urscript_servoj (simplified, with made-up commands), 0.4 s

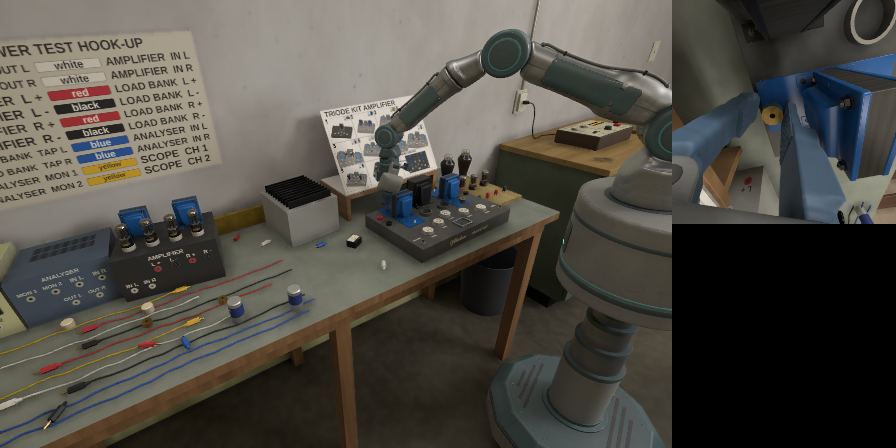R joints -14 60 72 4 50 -36, 682 172 55, -4 5 -100, -72 69 6, 32. Torso joints 253. Base. Camera 82 1067 589, 61 -63 -49, -74 -67 -7
servoj([-0.2385, 1.0546, 1.2492, 0.0723, 0.8658, -0.6210])
rq_move(165)
set_torso([0.253])
set_base([0.000, 0.000, 0.0000])

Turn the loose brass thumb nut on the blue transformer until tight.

servoj([-0.2429, 1.0590, 1.2405, 0.0067, 0.9002, -1.4402])
set_base([0.000, 0.000, -0.0001])
